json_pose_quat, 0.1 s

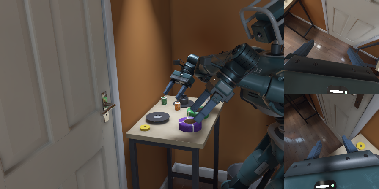R 459 -114 239, 58 49 -64, 69 -72 7, 67. L 417 440 371, 66 8 -75, -4 -99 -14, 110. Base. Camera 530 1272 719, 5 -95 -32, -100 -3 -6
{"right": {"position": [0.459, -0.114, 0.239], "rotation": [0.128, -0.837, -0.350, -0.402], "gripper": 0.067}, "left": {"position": [0.417, 0.440, 0.371], "rotation": [0.058, -0.933, 0.042, -0.352], "gripper": 0.110}, "base": [0.000, 0.000, 0.000]}

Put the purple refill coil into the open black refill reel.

{"right": {"position": [0.446, -0.148, 0.199], "rotation": [0.052, -0.894, -0.163, -0.413], "gripper": 0.060}}
